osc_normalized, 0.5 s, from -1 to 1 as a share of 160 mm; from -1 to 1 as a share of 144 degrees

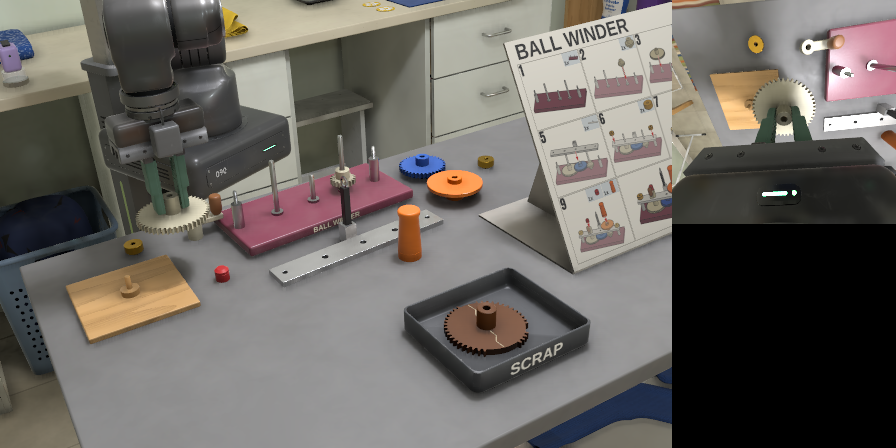R 434 -376 110, 1 -1 -100, 36 93 -1, 21. Camera 1176 -895 543, -58 65 -48, 77 63 -7

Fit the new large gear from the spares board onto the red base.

[0.079, 0.697, 0.222, 0.000, 0.001, 0.012, 1.00]
